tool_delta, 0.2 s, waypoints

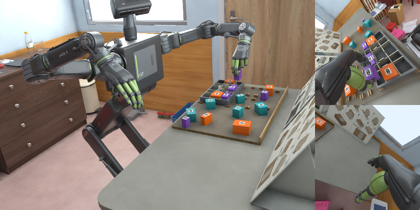R -144 406 965, 0 100 0, 80 0 -60, 96, tips 15 -12 123, 21 106 124, 4 106 125, -13 107 122, -28 104 102. L 364 545 1543, 0 100 -1, 51 1 86, 40, tips 15 -19 124, 24 -74 125, 7 -74 125, -10 -42 56, -22 -42 51. Camera 658, -4 41 91, 100 10 0

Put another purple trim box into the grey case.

R500500500 L500510503499501501486t501491499i499504500m500503499r500500500l500500500
